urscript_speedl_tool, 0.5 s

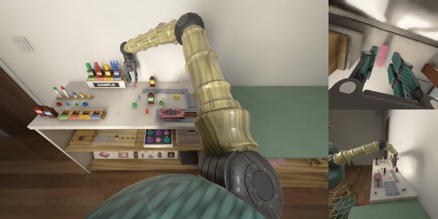R -246 535 862, 0 100 1, 100 0 1, 34. Base. Head -42 45. Camera 592, 0 71 70, 100 0 0

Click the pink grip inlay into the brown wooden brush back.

speedl(in_tool([0.000, -0.001, 0.055, 0.00, 0.00, 0.00]), a=5)
rq_move(177)
set_base([0.000, 0.000, 0.000])
set_head([0.00, 0.00])
